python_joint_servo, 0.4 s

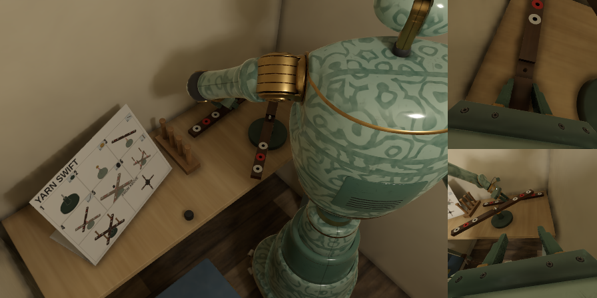R joints -29 9 -2 132 -146 72 -76, 290 -106 225, 50 71 -49, 82 -57 0, 62. L joints 39 44 -79 49 -57 29 -87, 474 364 17, 43 -39 -82, -66 -75 1, 36. Torso joints 503. Base. Camera -690 325 1261, 60 4 -80, 7 -100 0
right.servo_j([-0.500, 0.149, -0.031, 2.295, -2.549, 1.261, -1.332])
right.gripper.move(0.062)
left.servo_j([0.677, 0.773, -1.377, 0.862, -1.003, 0.510, -1.515])
left.gripper.move(0.036)
torso.move(0.503)
base.move(0.000, 0.000, 0.000)

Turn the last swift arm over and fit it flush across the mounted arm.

right.servo_j([-0.500, 0.149, -0.032, 2.297, -2.550, 1.262, -1.330])
left.servo_j([0.683, 0.790, -1.390, 0.894, -1.010, 0.498, -1.488])
left.gripper.move(0.026)
